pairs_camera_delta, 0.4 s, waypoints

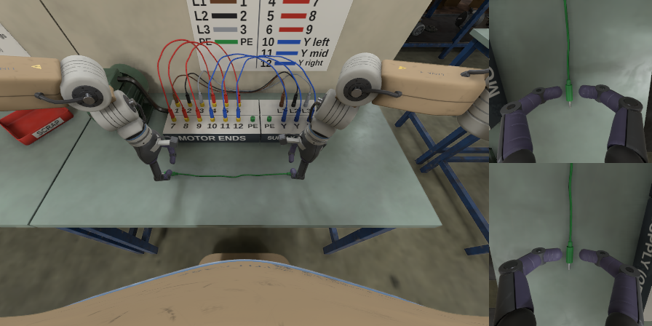R 144 13 605, -20 53 82, 1 -84 54, 22, tips 0 -19 130, 0 20 131. L -221 17 602, 21 53 82, -5 84 -53, 22, tips 0 19 130, 0 -19 130. Base. Head 0 57. Camera 565, 0 -54 -84

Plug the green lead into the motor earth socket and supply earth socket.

R: position x=+0 y=+18 z=+29 rotation rx=+0.3 ry=+9.5 rz=-6.0 grip=-2 thumb thumb_x=+0 thumb_y=+2 thumb_z=+0 index index_x=+0 index_y=-3 index_z=-1 | L: position x=-2 y=+14 z=+32 rotation rx=+0.4 ry=-9.5 rz=+5.6 grip=-2 thumb thumb_x=+0 thumb_y=-2 thumb_z=+0 index index_x=+0 index_y=+3 index_z=+0 | base forward=+0 left=+1 turn_left=+0.0
